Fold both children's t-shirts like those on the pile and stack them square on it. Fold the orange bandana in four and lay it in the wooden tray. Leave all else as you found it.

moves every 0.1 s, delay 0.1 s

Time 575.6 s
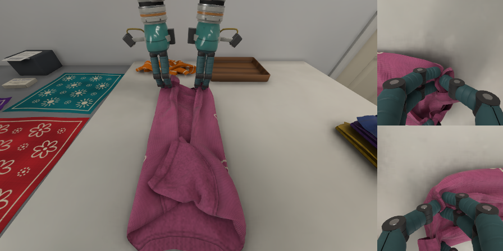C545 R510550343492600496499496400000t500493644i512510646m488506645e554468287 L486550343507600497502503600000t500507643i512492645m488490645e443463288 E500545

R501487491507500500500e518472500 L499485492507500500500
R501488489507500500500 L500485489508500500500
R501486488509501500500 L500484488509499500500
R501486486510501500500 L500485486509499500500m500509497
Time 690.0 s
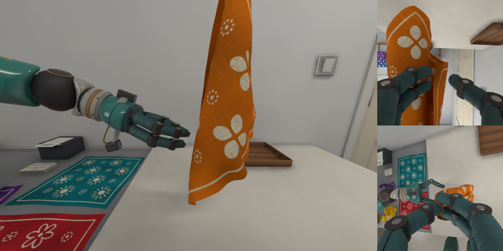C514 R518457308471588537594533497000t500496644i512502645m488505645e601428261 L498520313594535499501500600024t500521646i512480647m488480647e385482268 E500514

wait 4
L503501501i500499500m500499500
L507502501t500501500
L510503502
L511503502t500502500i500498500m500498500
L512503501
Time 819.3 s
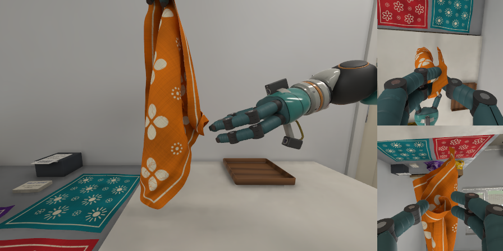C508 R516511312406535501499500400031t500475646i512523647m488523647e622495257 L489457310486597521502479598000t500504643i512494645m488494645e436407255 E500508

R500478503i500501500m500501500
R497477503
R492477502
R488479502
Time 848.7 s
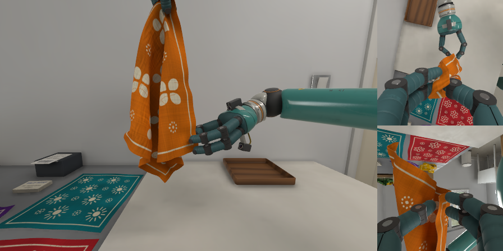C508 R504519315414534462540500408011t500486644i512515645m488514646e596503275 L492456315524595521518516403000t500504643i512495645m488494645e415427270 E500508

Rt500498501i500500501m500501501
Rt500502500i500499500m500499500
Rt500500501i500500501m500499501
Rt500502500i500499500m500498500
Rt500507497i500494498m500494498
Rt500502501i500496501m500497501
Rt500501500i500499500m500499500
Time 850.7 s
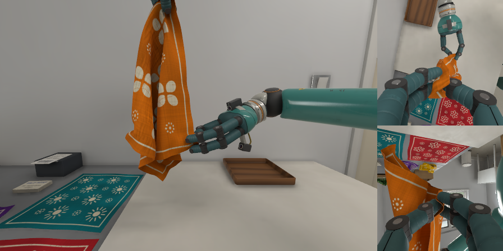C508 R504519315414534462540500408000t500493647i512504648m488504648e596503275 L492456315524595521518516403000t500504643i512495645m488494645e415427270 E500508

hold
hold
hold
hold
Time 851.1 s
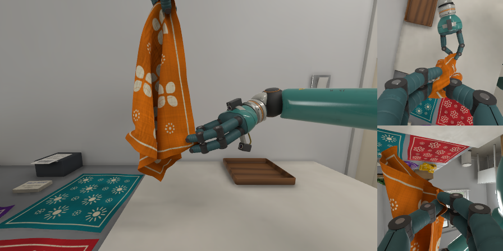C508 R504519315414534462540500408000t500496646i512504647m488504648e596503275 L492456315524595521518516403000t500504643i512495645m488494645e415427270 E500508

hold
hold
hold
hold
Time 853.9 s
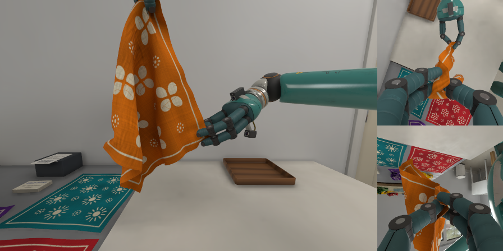C508 R510516317421547460546501411000t500497646i512504647m488504648e596495278 L485459311524594522532514406000t500504643i512495645m488494645e407428266 E500508

R504495504502497495500 L493504494499495499500
R503494504503497495500 L493504493499495499500
R503495505503497495500 L493505493498494498500e490499492
R502494505503497494500 L493505492499494498500
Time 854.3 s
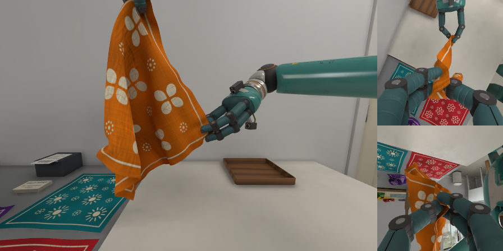C508 R512513319428555458551501414000t500497646i512504647m488504648e593490281 L481461308524594523540512409000t500504643i512495645m488494645e402428263 E500508

R502494506503497494500 L493504491499494499500
R501494506503497494500 L494505491499494499500
R501494506504496494500 L496506491499493498500
R500493506507496494500 L497506491498492498500
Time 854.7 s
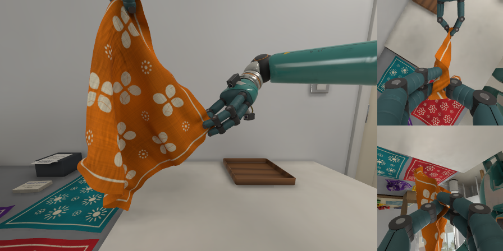C508 R513511322434562458554500416000t500497646i512504647m488504648e589485283 L478463305524594524548510413000t500504643i512495645m488494645e399429261 E500508

R499492507510496494500 L497506490498492498500
R497491508513495495500 L498507488498491498500
R496491508516494496500 L498508487498490498500
R494491509517494495500 L498509486498490498500m500508497
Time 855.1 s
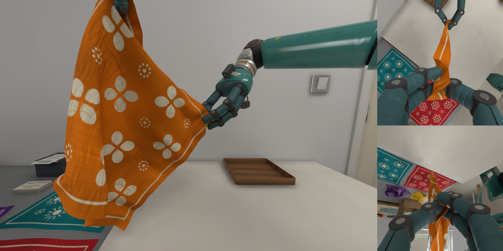C508 R513508325443573463560507420000t500497646i512503647m488504648e586479285 L477466300524594524559506419000t500504642i512494645m488495645e396429258 E500508

R493491510517494495500 L498509485498490498500
R491491510517494496500 L498509485498489498500
R491491509517494496500 L498510486498489498500i500509497
R491491509517494495500 L499510486498490498500
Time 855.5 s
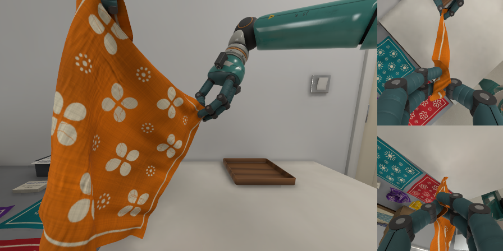C508 R509504330452586481569524432000t500497646i512503647m488504648e583471285 L476470293522594526573502432000t500504643i512494645m488495645e392429255 E500508

R490491509517494495500 L499510486498490497500
R489491507517494496500 L499511487498490497500t500490495i500509496e497498493
R489492506516494496500 L500511488498490498500
R490493505515494495500 L500510489498490498500
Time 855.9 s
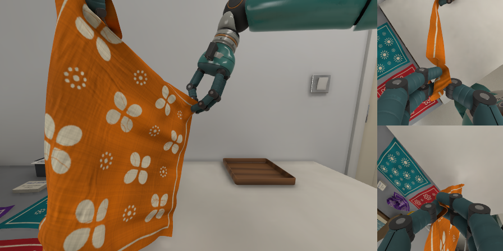C508 R505500334459591500577534446000t500497646i512503646m488504648e581466286 L475475287522594527583497444000t500504643i512495645m488496645e391428252 E500508

R490492504513494495500 L501509491498490498500
R489495502510493495500 L501511492498490498500m500508496
R488496502507492494500 L502511493499491498500
R488495502506492494500 L502511494499491498500
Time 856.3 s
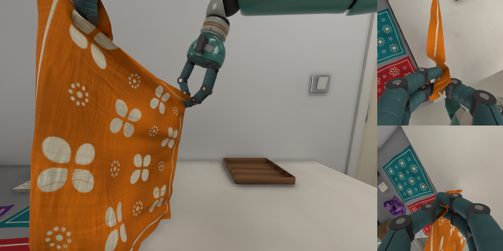C508 R500497336466593512585536461000t500497646i512503646m488504648e577462287 L476479283520594528590493458000t500504643i512495645m488496645e390427252 E500508

R489495503505492494500 L503511494498491498500
R489496502505492494500 L504510494498492498500
R488496501505492494500 L504510494499492498500
R488496501505493494500 L504510495499492498500
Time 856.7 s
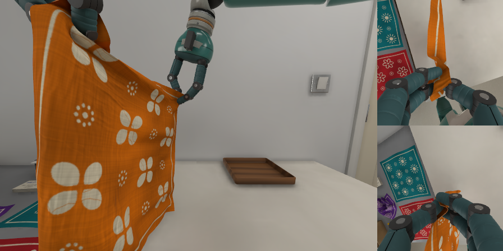C508 R495495337473595516592530475000t500497646i512502646m488504648e569459287 L477484281519594529595490470000t500504643i512495645m488496645e392427253 E500508

R488497501504494495500 L505510496499493498500
R489497501504494495500 L505510496499493498500
R489497502504494495500 L505510496499494499500e508494502
R489497501504494496500 L505509497499494499500e507494502
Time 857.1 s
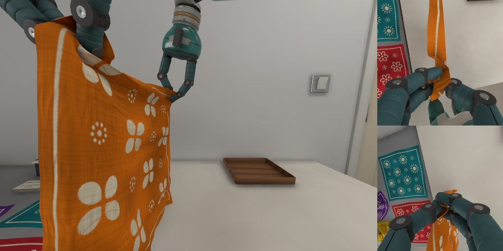C508 R491494338479596519596524484000t500497646i512502646m488504648e564457287 L479488279519594529597487480000t500504643i512495645m488496645e393427254 E500508

R490497500504494496500 L505508497500494498500e507498504
R490500500504495496500 L504510497499494498500
R489497501504495496500 L504508498499494499500
R489498500503495496500 L505508498499494499500
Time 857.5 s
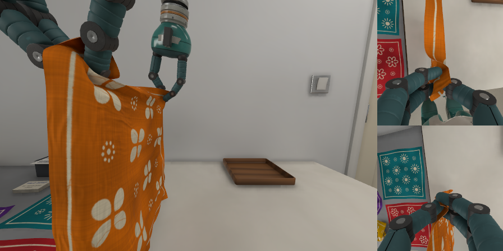C508 R486493338484596523598518495000t500498646i512502646m488504648e556455287 L481493278518594530598484490000t500504643i512495645m488496645e397426256 E500508

R491498500503495497500 L505507498500495499500
R495499500502497498500 L502505499500497499500
hold
L500500500
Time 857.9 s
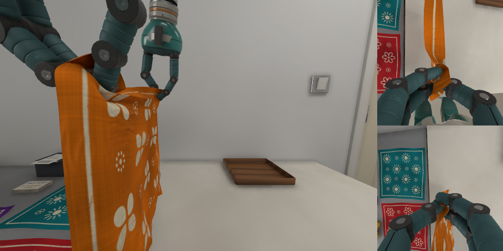C508 R483492338486596525599514501000t500498646i512502646m488505648e553454286 L482496277517593531598483496000t500504643i512495645m488496645e399425258 E500508

hold
hold
E500511
E500536
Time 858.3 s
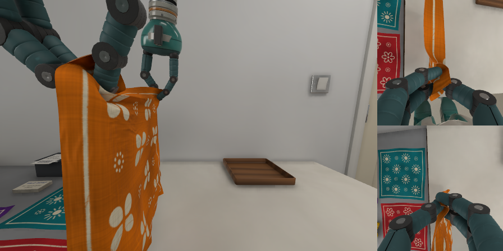C508 R483492338487596525599514501000t500498646i512502646m488505648e553454286 L482496277517593531598483496000t500504643i512495645m488496645e399425258 E500508

E500566
E500587
E500587
E500565
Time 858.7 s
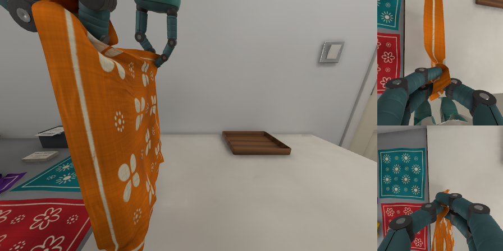C524 R483486338486596525599514501000t500498646i512502646m488505648e553447286 L482489277517593531598483496000t500504643i512495645m488496645e399419258 E500524

hold
hold
hold
hold
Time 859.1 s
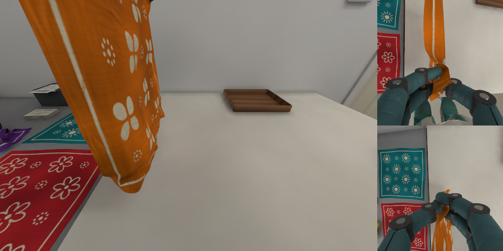C534 R483482338486596525599514501000t500498646i512502646m488505648e553443287 L482485277517593531598483496000t500504643i512495645m488496645e399415258 E500534

hold
hold
hold
hold
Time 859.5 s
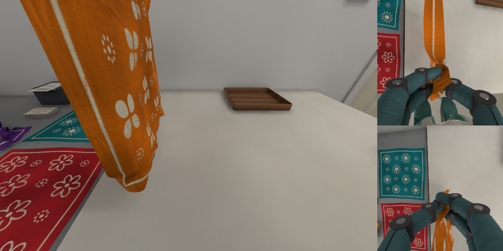C534 R483481338486596525599514501000t500498646i512502646m488505648e553443287 L482485278517593531598483496000t500504643i512495645m488496645e399415258 E500534

R506500501 L506500501499500500500
R512501502 L513501502
R517501504500500501500 L517501503
R519501504 L519501503499500500500
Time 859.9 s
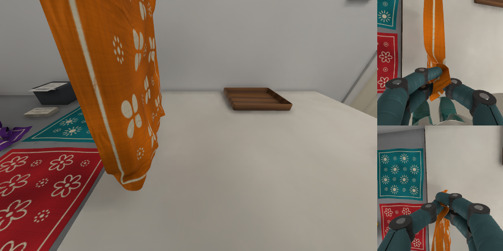C534 R486482339486596526599514501000t500497646i512502646m488505648e556443287 L486485278517594530598483496000t500504643i512495645m488496645e402414260 E500534

R521501504 L521502503e523495511
R523502504 L523502504499500500500e525495511
R525502505500500501500 L525501505499500500500e526496511
R527502505 L527502505498500500500e527499512
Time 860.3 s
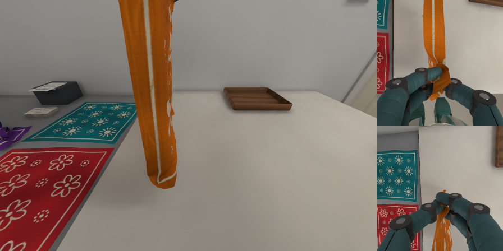C534 R497482341485596525599515501000t500497646i512502646m488505648e567444287 L497486280517594528599483497000t500504643i512495645m488496645e415412266 E500534

R528501505 L528502505m500507497e528499511
R528502505501500501500 L527502505499500500500e527499509
R526503504 L525502505
R524501504 L524501504499501499500
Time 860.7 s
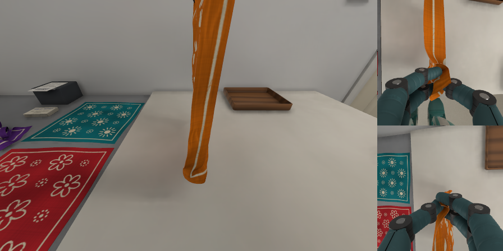C534 R508483343484595526599516501000t500497646i512502646m488505648e575446286 L508487281517595526599484497000t500504643i512495645m488496645e424412270 E500534

R521503504 L521502504
R518501504 L519501504499500500500
R516501503499500501500 L517501503
R514501502 L514501502
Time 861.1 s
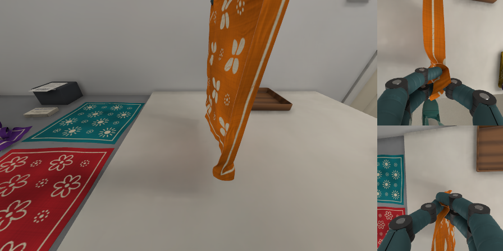C534 R518484344483595526599517501000t500497646i512502646m488504648e584447284 L518487283517595525599483497000t500504643i512495645m488496645e435413273 E500534

R509500501500500500500 L508500501
L502500500
hold
hold
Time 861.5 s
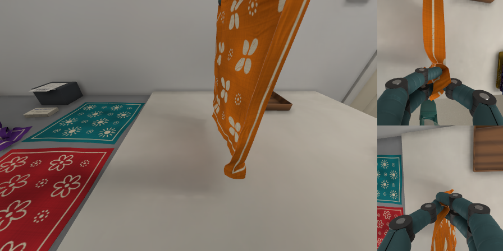C534 R520484344483595526599517502000t500497646i512502646m488504648e586447283 L520488283517595525599483497000t500504643i512495645m488496645e437413273 E500534

L500500500499500500500
L500500500
hold
R498502500 L498502500
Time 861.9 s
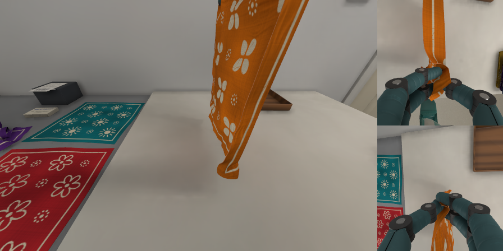C534 R520484344483595526599517501000t500497646i512502646m488504648e585447283 L520488283517596524599483497000t500504643i512495645m488496645e437414274 E500534

R496505500 L496505500
R494507501 L494507500
R493507501 L493507500
R493508500 L492507499
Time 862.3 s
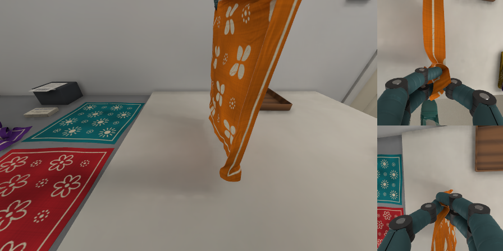C534 R518486345483595526599517502000t500497646i512502646m488504648e584448284 L518490283517596524599483497000t500504643i512495645m488496645e436414274 E500534

R492509500 L492508499
R491509500 L492509500e495501500
R490509500 L490510500e493501500
R489510500 L489511500e492503501
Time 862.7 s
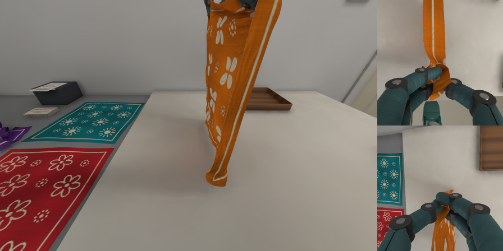C534 R515490345483595526599517501000t500497646i512502646m488504648e582450285 L514493284517596524599483497000t500504643i512495645m488496645e433415274 E500534

R488511500 L488512500
R486512500 L486513499
R485515500500500499500 L485514499
R483516500 L483515500
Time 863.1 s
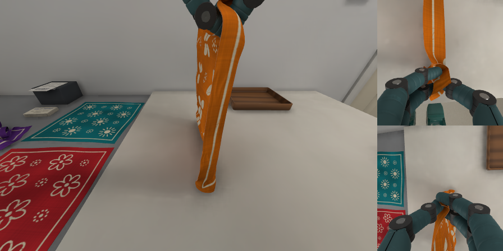C534 R509495345483595526599517501000t500497646i512502646m488504648e579452286 L509499283517596524598483497000t500504643i512495645m488496645e429417275 E500534

R482516500499500499500 L481516500
R481516500 L480517499
R480517500500500499500 L480517499
R479518500500500498500 L480518500
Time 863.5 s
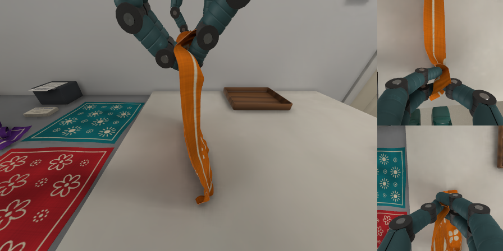C534 R501502345485596525599515501000t500497646i512502646m488504648e572455288 L500506284517595524598483497000t500504643i512495645m488496645e422420276 E500534

R479518500 L479518500e485506498
R479518500500501499500 L479519499499500501500e486507499
R480519500 L480518499
R480519500500500499500 L479519500498500502500
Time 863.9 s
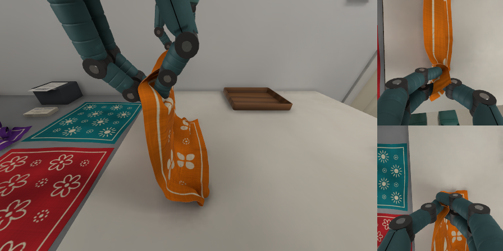C534 R492511345487596524599513501000t500497646i512502646m488504648e562458290 L491514284517596524599483497000t500504643i512495645m488496645e415424275 E500534

R480516501 L480517500
R481516500500500499500 L481517499499500501500
R483516500500500498500 L482516499499500501500
R484514500 L484515500498500502500
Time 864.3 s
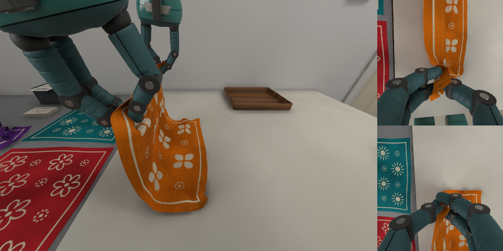C534 R483518345489596524599511501000t500497646i512502646m488504648e553462290 L483521284515596522599485497000t500504643i512495645m488496645e409429275 E500534

R485513500 L486513500
R487512501 L487512500499500502500e495504499
R488510500 L488511500499500503500
R489509500 L489509500498500503500
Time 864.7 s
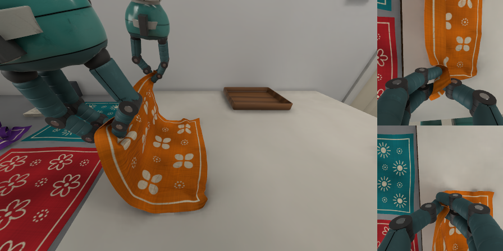C534 R477524345490597524599511501000t500497646i512502646m488504648e545465289 L476527284512597520599488497000t500504643i512495645m488496645e405432275 E500534

R490509500 L489508500498499503500
R490508500 L490508500499499503500
R491507500 L491508500499500503500
R494505500 L494505500
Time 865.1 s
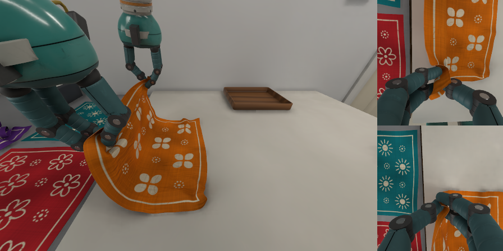C534 R472528345489597524599511501000t500497646i512502646m488504648e540467288 L472531284508598518600492498000t500504643i512495645m488496645e403434275 E500534

hold
hold
R500500501 L500500499
hold
hold
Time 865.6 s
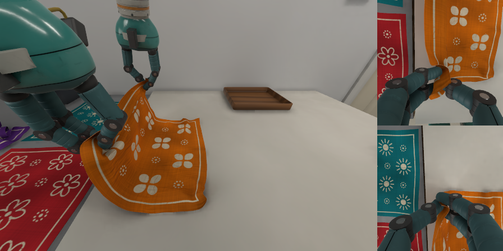C534 R471529345489596524599511501000t500497646i512502646m488504648e538468287 L471532284507598518600493498000t500504643i512495645m488496645e403435275 E500534

hold
hold
R502502500500500501500 L501503499500500501500
R504505499499500502500 L502505499500500503500
R505507499499500503500 L504506499500500504500
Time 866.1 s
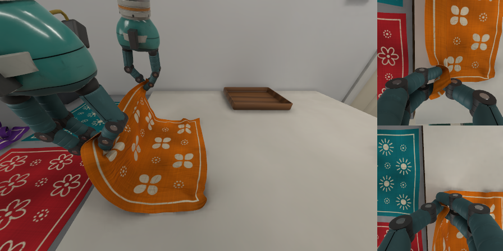C534 R472529345489596524599512501000t500497646i512502646m488504648e538468287 L471533284506598518600494498000t500504643i512495645m488496645e403435276 E500534

R505507499499500504500 L505506499500499503500
R506508499499500504500 L505507498500499503500
R507508499499499504500 L505508498500500504500
R509509499498499504500 L507508498500500505500
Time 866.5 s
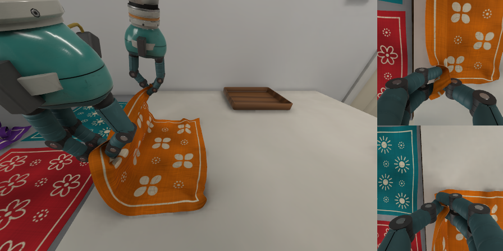C534 R474533344483596522599517501000t500497646i512503646m488504648e544471288 L473535283500598518600500499000t500504643i512495645m488496645e409436279 E500534

R510510499498499505500 L509509498500500506500e526502511
R512512499499499506500 L511510499500499506500e530503511
R514512499499499506500 L512510499500499507500
R516513499499500506500 L514511498499499508500
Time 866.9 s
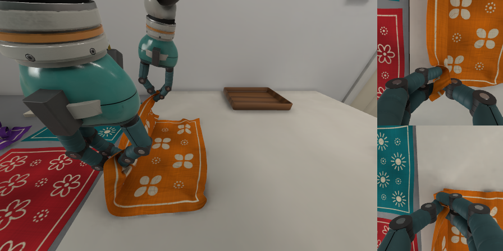C534 R478537344475595520597525502000t500497646i512503646m488504648e552475289 L477540283491598518600509500000t500504643i512495645m488496645e420438284 E500534

R517513499499500507500 L516512498500499508500
R518514499499499507500 L516512498500499508500
R518513499499499507500 L516511498500500508500
R517512499499499506500 L516511499500500507500
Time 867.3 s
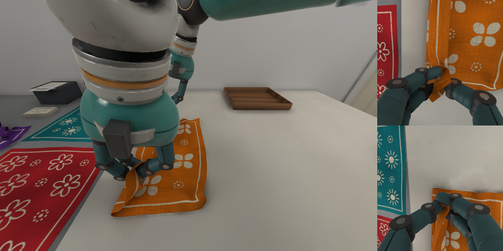C534 R486543343466592519594535503000t500498646i512503647m488504648e564481288 L483545282479596518598521501000t500504643i512495645m488496645e436442288 E500534

R517512499499499506500 L516511499500499507500
R516511499499500505500 L515510499500499506500
R516511499500500504500 L515508499500500506500
R514509499500499504500 L514507499500500505500
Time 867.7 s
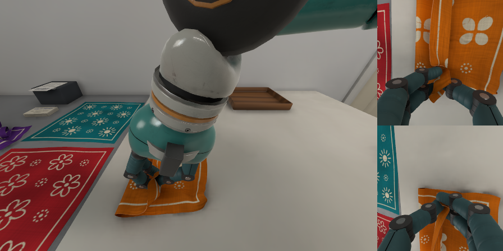C534 R493548342458589517591542503000t500498646i512503647m488504648e574486286 L490549281469593517595531502000t500504643i512495645m488496645e450448289 E500534

R513508500500500504500 L513507499500499505500
R511507500500500504500 L511507500501500505500
R512507499500500503500 L510507499500500504500
R511506499500500503500 L510506499500500504500
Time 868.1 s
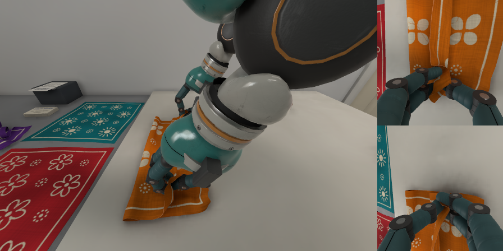C534 R499552342453586517588547504000t500498646i512503647m488504648e581490283 L495552280462591518592539502000t500504643i512495645m488496645e460452288 E500534

R510506500 L509504499500500503500
R505503500500500501500 L506503500i500509496
R501501500 L502501500e505499498
hold
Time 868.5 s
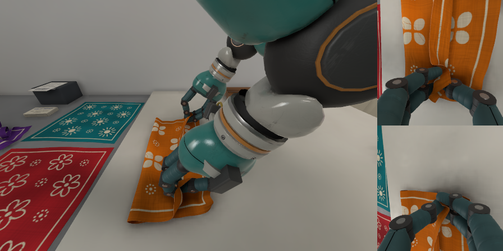C534 R502554342451585517587550504000t500498646i512503647m488504648e584492281 L498554280458589517591542502000t500504643i512495645m488496645e466456287 E500534

hold
hold
hold
R502500501 L501500500
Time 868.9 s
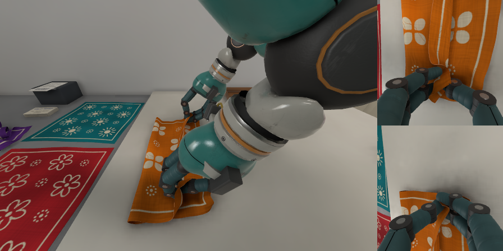C534 R502554342451585517587550504000t500498646i512503647m488504648e584492281 L498554280458589517591542502000t500504643i512495645m488496645e466455286 E500534

R504500501 L503500500
R505500501 L504500500
R505500501 L504500501
R505500500 L504500501
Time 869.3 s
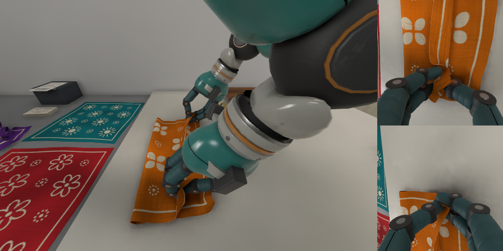C534 R504554342451585517587549504000t500498646i512503647m488504648e585492281 L499554280459589517591542502000t500504643i512495645m488496645e467455286 E500534

R504500500 L503500500
L502500500
hold
hold
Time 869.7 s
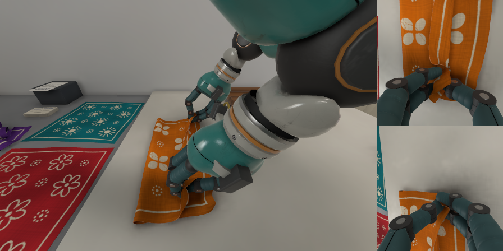C534 R505554342451585517587549504000t500498646i512503647m488504648e586492281 L501554280459589517591542502000t500504643i512495645m488496645e468456286 E500534

Rt500515491 L500499500500500499500
Rt500511493i500491495m500489494 L500498500499500498500t500494497i500505497m500504498
R500499500t500498498i500502498m500500497 L500498500499500497500t500503501i500498500m500497501
Rt500496500i500503500m500501499 L499499500499500497500t500509502i500494501m500492502
R501498500t500486501i500513501m500511500 L500500500499500497500t500512503i500490502m500489502
